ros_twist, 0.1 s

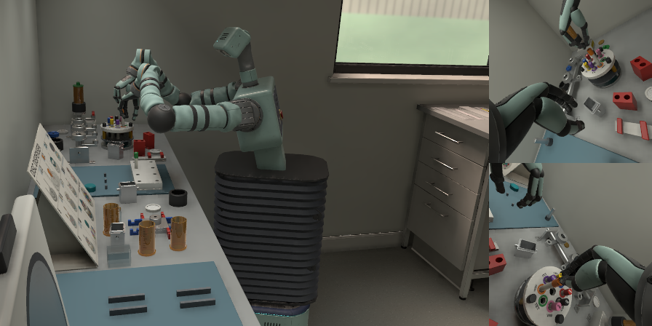R 616 -52 194, 0 0 -100, 77 64 0, 0, tips 14 34 104, 18 45 104, 4 44 104. L 539 125 186, 1 -2 -100, -92 40 -2, 26, tips 12 -20 105, 20 -58 106, 5 -59 105. Base. Camera -25 2100 713, 6 -95 -32, -99 -8 6

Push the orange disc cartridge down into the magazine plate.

right_twist: {linear: {x: 0.000, y: 0.000, z: 0.000}, angular: {x: 0.00, y: 0.00, z: 0.00}}
right_gripper: {position: 0.000}
right_thumb: {thumb_x: 0.000, thumb_y: 0.000, thumb_z: 0.000}
right_index: {index_x: 0.000, index_y: 0.000, index_z: 0.000}
right_middle: {middle_x: 0.000, middle_y: 0.000, middle_z: 0.000}
left_twist: {linear: {x: -0.096, y: 0.212, z: -0.047}, angular: {x: 0.00, y: 0.02, z: -0.15}}
left_gripper: {position: 0.026}
left_thumb: {thumb_x: 0.000, thumb_y: 0.000, thumb_z: 0.000}
left_index: {index_x: 0.000, index_y: 0.000, index_z: 0.000}
left_middle: {middle_x: 0.000, middle_y: 0.000, middle_z: 0.000}
cmd_vel: {linear: {x: 0.000, y: 0.000}, angular: {z: 0.00}}
